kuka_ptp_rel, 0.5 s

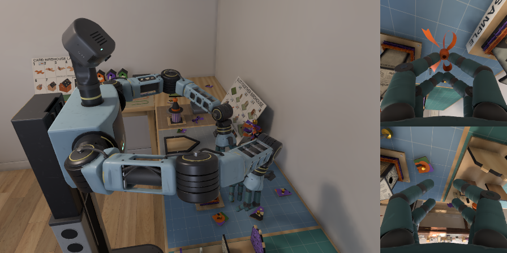R joints 101 30 -115 74 -66 92 -63, 493 -191 992, -33 -7 -94, 21 -98 0, 29, tips 18 -22 131, 19 22 131, -19 22 131, -19 -22 131. L joints 90 30 -102 86 -83 61 70, 532 59 957, 9 -30 -95, 96 27 0, 11, tips 19 15 131, 19 -13 131, -19 -6 130, -19 6 130. Torso joints 745. Base. Camera 248 -726 1636, 13 85 -52, 99 -16 -1

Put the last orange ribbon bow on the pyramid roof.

L: PTP_REL {A1 11.32, A2 -2.13, A3 7.82, A4 5.59, A5 6.82, A6 11.38, A7 8.39}
L: GRIP(0.0)
L: SET_thumb({thumb_x 0.0, thumb_y -2.7, thumb_z -1.6})
L: SET_index({index_x 0.0, index_y 5.5, index_z -2.1})
L: SET_middle({middle_x 0.0, middle_y 5.3, middle_z -2.2})
L: SET_ring({ring_x 0.0, ring_y -5.3, ring_z -2.2})
